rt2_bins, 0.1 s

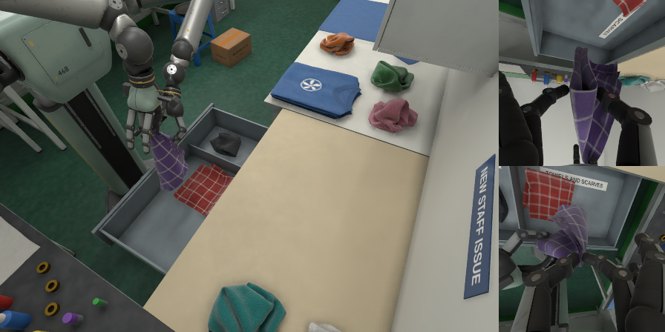R 486 -74 1054, -3 -19 -98, 24 -96 17, 0, tips 0 -11 144, 23 78 145, 0 7 145, -23 77 145. L 430 -12 917, 28 -77 -58, 94 34 0, 36, tips 0 28 145, 23 -101 131, 0 -26 146, -23 -103 129. Base. Camera 1000 -386 1592, -32 49 -81, 87 49 -4

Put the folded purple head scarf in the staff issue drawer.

0 128 128 128 128 128 128 255 128 128 128 128 128 128 128 128 128 128 128 128 128 128 128 128 128 128 200 128 127 128 128 128 128 128 129 128 128 128 128 128 128 128
